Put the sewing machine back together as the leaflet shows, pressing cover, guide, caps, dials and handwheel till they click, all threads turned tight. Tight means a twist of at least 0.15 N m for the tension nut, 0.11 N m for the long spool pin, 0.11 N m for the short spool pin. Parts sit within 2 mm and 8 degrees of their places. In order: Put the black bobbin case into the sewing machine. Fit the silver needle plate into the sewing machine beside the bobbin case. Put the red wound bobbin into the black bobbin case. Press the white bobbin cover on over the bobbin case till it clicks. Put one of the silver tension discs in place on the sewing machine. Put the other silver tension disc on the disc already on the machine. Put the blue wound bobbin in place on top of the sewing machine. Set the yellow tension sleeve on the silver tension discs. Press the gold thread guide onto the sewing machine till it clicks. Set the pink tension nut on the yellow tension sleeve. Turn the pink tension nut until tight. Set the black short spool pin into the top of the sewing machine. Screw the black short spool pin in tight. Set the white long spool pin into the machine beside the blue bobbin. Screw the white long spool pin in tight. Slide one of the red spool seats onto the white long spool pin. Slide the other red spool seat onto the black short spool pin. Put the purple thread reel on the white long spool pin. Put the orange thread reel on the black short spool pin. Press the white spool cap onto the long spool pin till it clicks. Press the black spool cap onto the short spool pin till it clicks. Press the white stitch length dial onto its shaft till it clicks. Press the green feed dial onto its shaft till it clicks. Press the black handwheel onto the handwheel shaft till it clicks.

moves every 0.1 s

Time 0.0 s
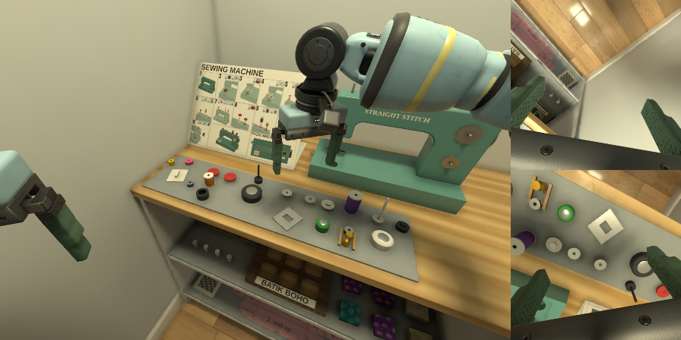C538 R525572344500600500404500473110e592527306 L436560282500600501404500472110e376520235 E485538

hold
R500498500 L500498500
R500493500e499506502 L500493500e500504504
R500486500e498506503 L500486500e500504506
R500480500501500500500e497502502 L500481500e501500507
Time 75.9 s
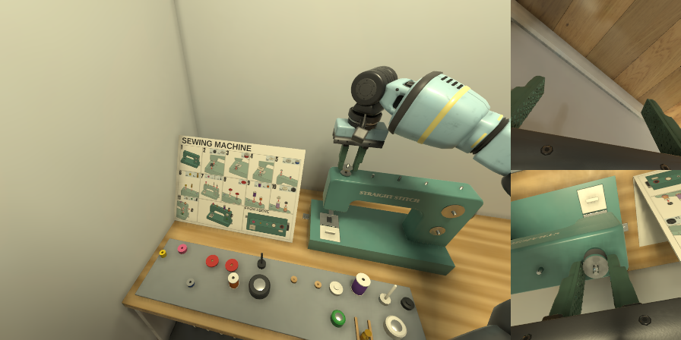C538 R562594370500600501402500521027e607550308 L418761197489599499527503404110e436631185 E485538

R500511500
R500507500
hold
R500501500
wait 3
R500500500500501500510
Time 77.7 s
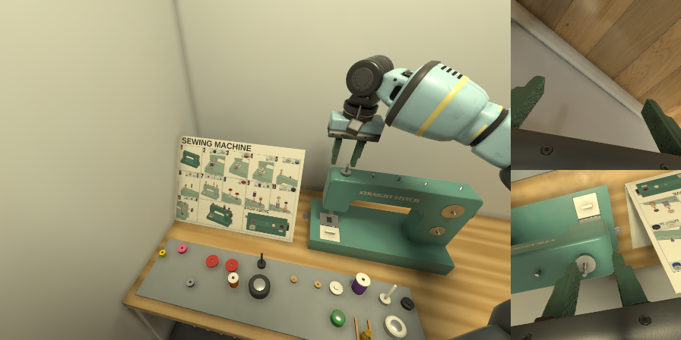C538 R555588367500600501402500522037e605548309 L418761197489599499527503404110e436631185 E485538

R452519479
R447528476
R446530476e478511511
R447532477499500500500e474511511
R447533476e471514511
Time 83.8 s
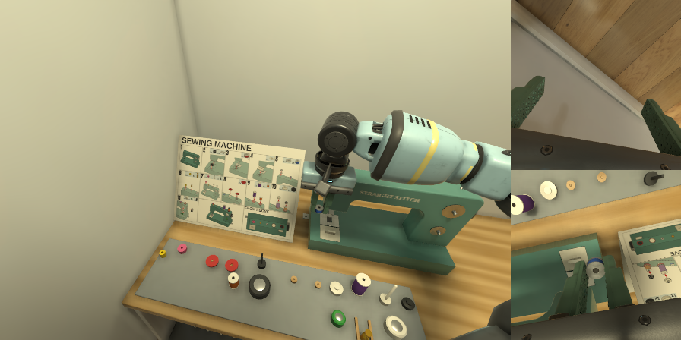C538 R543608348500600500402500521019e609556307 L418761196489599499527503404110e436631185 E485538

R558471517
R558471517
R558469516
R557471516
R556472517
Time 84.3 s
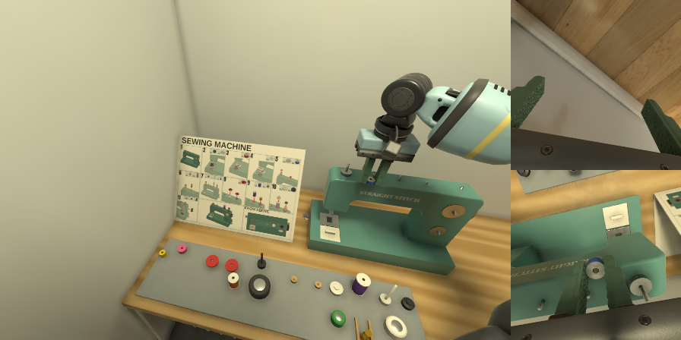C538 R574592357499600500402499521019e622550297 L418761196489599499527503404110e436631185 E485538

R551475515
R544481513e506491493
R531491509
R519500506
R509507503
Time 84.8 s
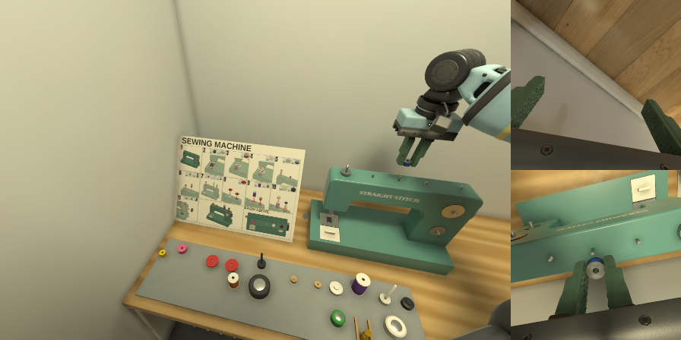C538 R595584363500600500402500521019e624547294 L418761197489599499527503404110e436631185 E485538

R503507501
hold
R499502500
hold
hold
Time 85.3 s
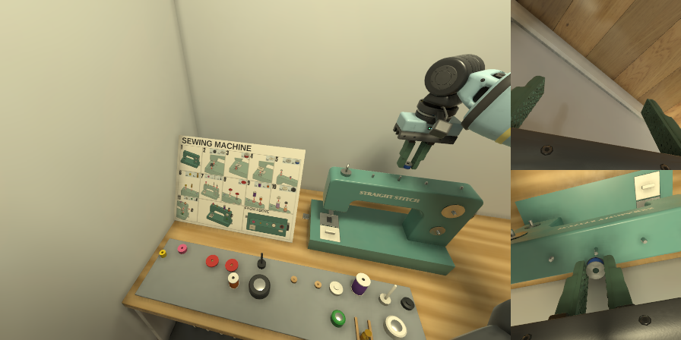C538 R595586363500600500402500521019e625548294 L418761197489599499527503404110e436631185 E485538

R500503500
R499507499
R499513499
R499516500
R500514500500501501500
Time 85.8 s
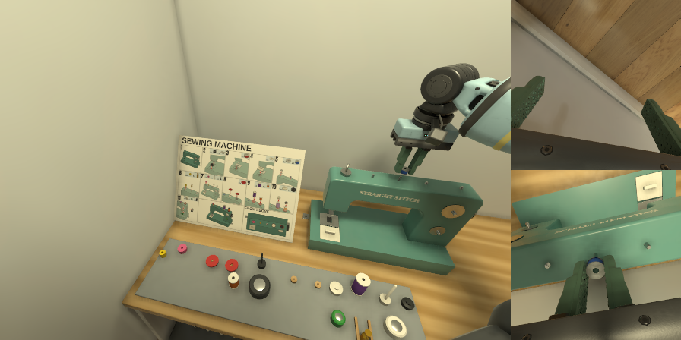C538 R595591363500600500402500521019e625549293 L418761197489599499527503404110e436631185 E485538

R500510500
R500508500
R500508500
R500507500
R500507500500500500507
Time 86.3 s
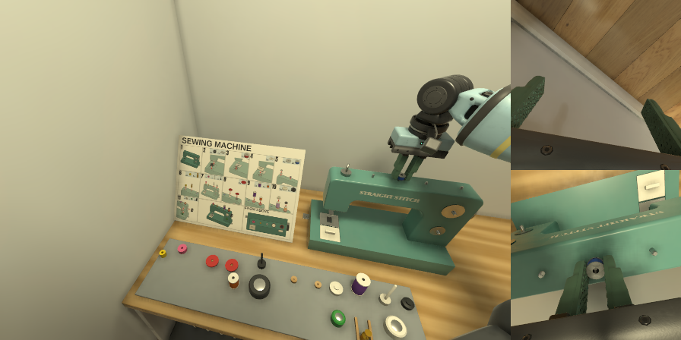C538 R595596363499600500402499522018e626551293 L418761197489599499527503404110e436631185 E485538

R500506500
R500504500
hold
hold
R500500500500500500511
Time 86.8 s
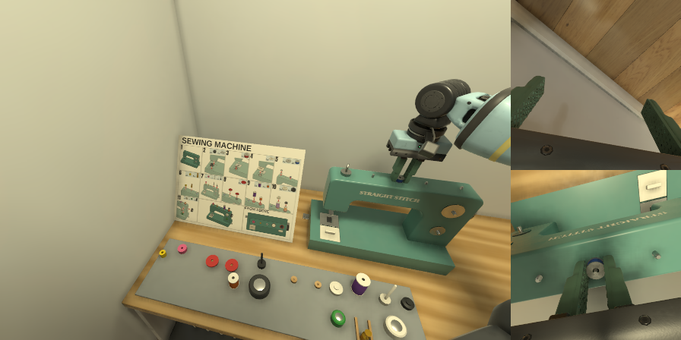C538 R595598363499600500402499522019e626551292 L418761197489599499527503404110e436631185 E485538

hold
R500499500
R500494500
R499487500500499500500
R494483497501498500500
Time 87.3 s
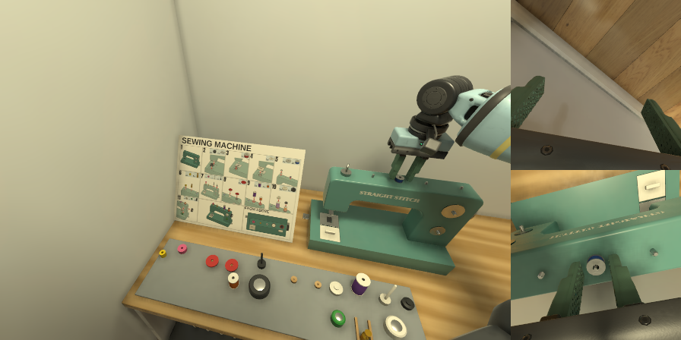C538 R595595363499600500402499521030e626550293 L418761197489599499527503404110e436631185 E485538

R487484494501496500500
R474492488502493500500
R462502484502490501500e501499499
R455511484503488502500e499501501
R452514487503487502500e494504507
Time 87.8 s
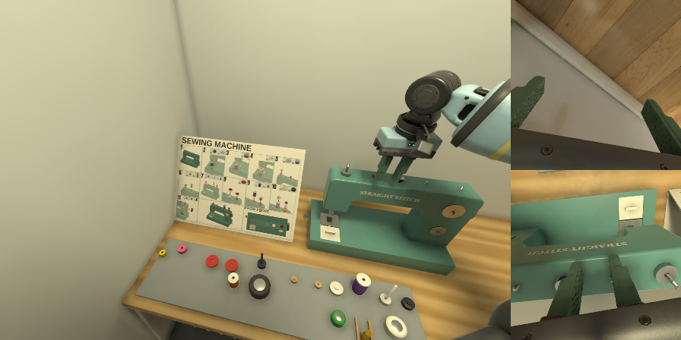C538 R580593356498600504400498507030e626550293 L419761196489599499527502404110e436631185 E485538

R450516492503487502500e488506513
R449519496503487502500e483507517
R449519500504487502500
R449521501503487502500
R450521502503487502500
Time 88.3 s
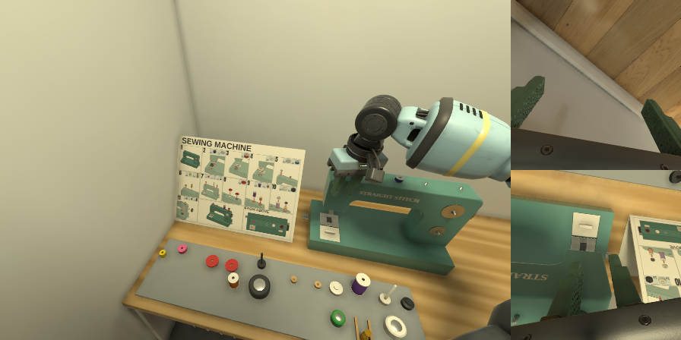C538 R552603354493599509402495482030e616554302 L418761197489599499527502404110e436631185 E485538

R450520502504487502500
R449520502504487502500e471508519
R449520502504487502500
R449519502504487501500
R450520501503487501500
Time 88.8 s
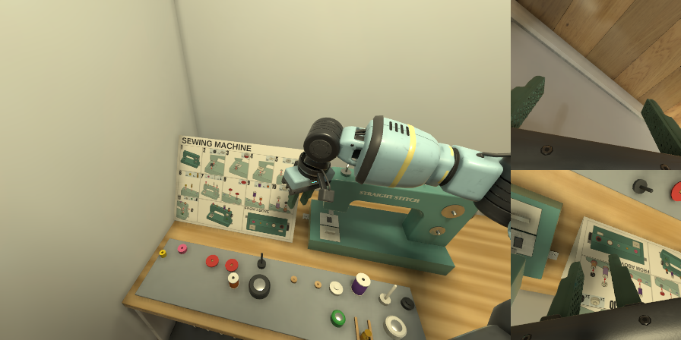C538 R525614355488598513409494459030e600559312 L418761197489599499527503404110e436631185 E485538

R449520501503487502500
R451519502504488502500
R460516501503490502500e471507509
R472511501502493501500
R486505501501496501500
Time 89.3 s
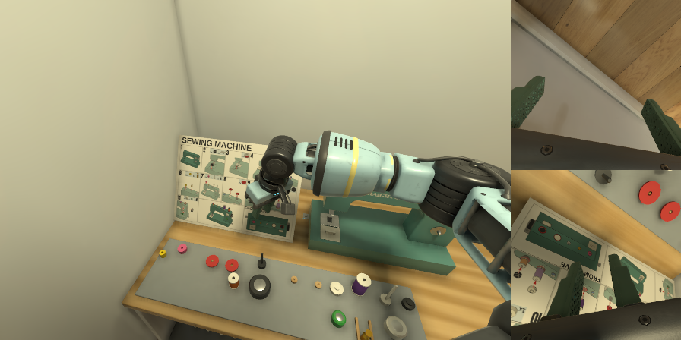C538 R503622355483597515419494441030e583564317 L419761196489599499527502404110e436631184 E485538

hold
hold
hold
B500500501
B501502511
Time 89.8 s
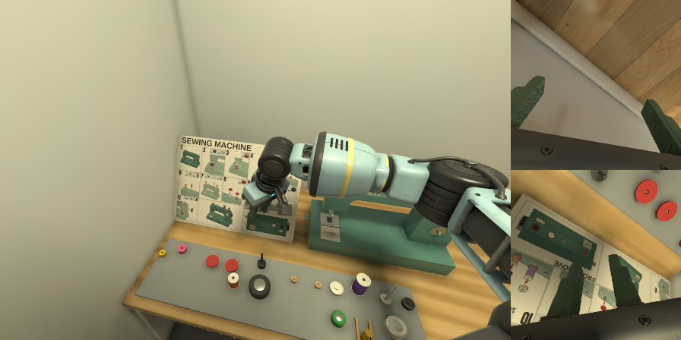C538 R501623355482597515420494440030e582564317 L418761196489599499527503404110e436631184 E485538

B502505527
B503508541
B503508543
B503506531
B501502513
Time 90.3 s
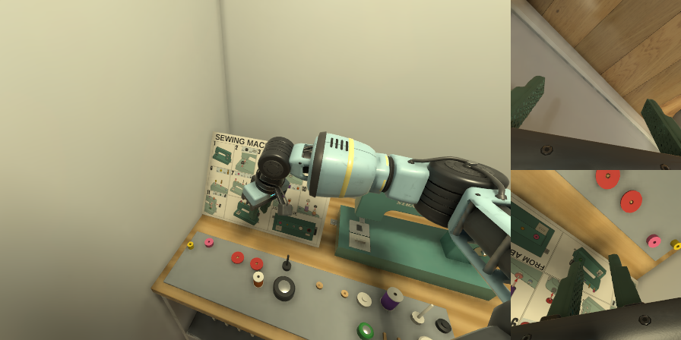C538 R502623355482597515420494440030e583564317 L419761196489599499527502404110e437631184 E485538

R502500500
hold
hold
hold
hold
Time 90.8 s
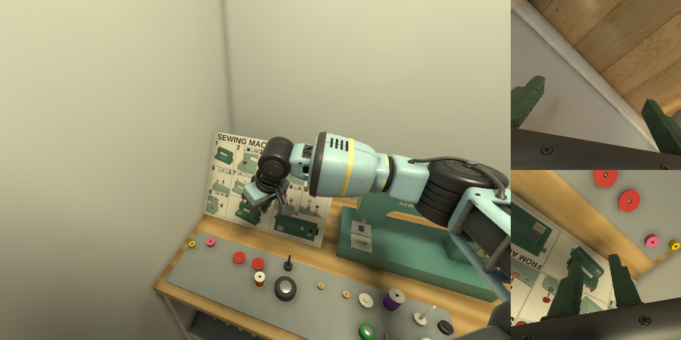C538 R502623355482597515420494440030e582564317 L419761196489599499527503404110e436631184 E485538

hold
hold
R499500500
R494503500500498500500
R486507499501496500500
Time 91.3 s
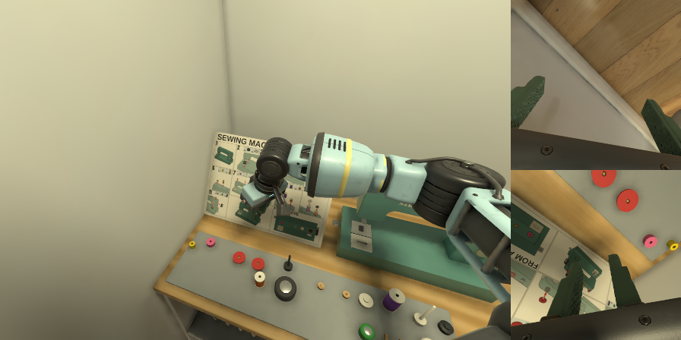C538 R500624355481597514421494439030e581565317 L418761196489599499527503404110e436631184 E485538

R474513498502493501500
R462518497503489502500
R454522496504487502500
R451523496504487502500
R451523496504486502500e457510498
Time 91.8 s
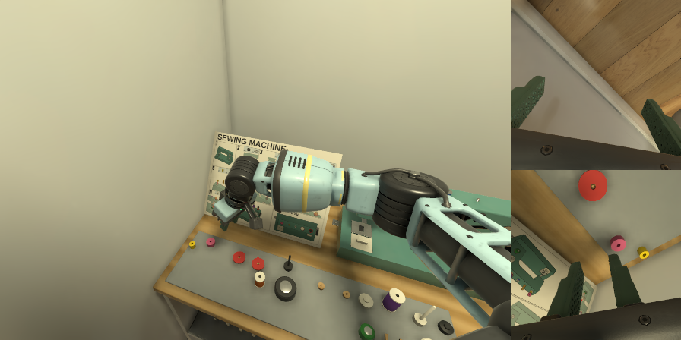C538 R478634353475596515436496423030e565571317 L419761196489599499527502404110e436631184 E485538

R452523497504486501500e456509496
R453522497504487502500e456511493
R455523496504488502500e457512489
R462518497503491501500
R470514497502494501500
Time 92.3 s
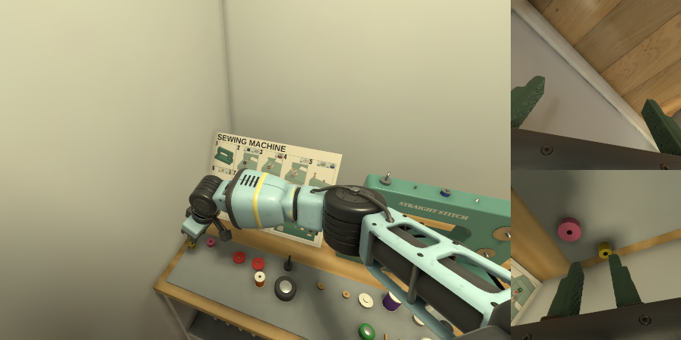C538 R455646351470594515454500411030e542576313 L419761196489599499527502404110e436631185 E485538

R481510498
R489505500
R495502501
hold
hold
hold
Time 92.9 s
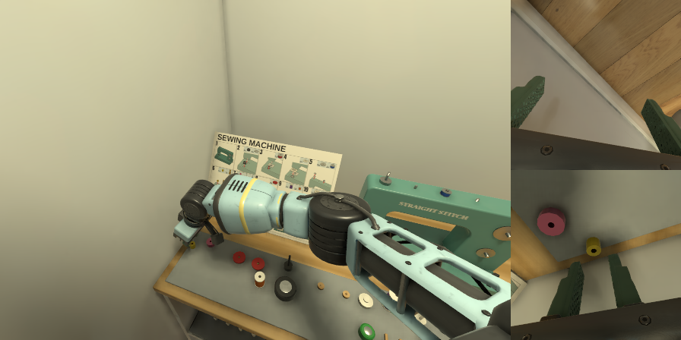C538 R451648351469594515455500411030e535578310 L418761196489599499527503404110e436631185 E485538

R501503500
R500507500
R500512500500500499500
R500514500
R500514500
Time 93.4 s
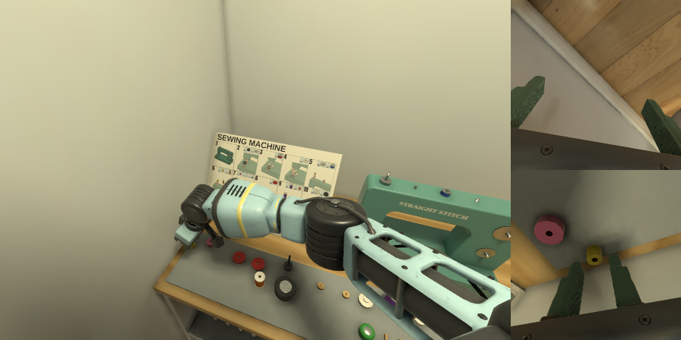C538 R451652351470594515455500411030e533580308 L419761196489599499527503404110e436631185 E485538

R500513500
R500510500
R500505500
hold
R500501500
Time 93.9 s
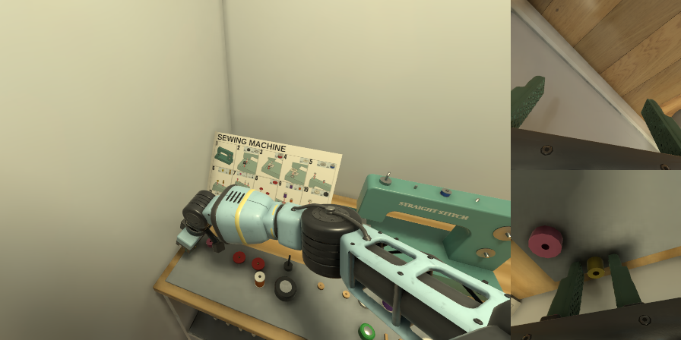C538 R451656351470594515455500411030e532582307 L418761197489599499527503404110e436631185 E485538

hold
hold
R500500500500500500484
hold
hold
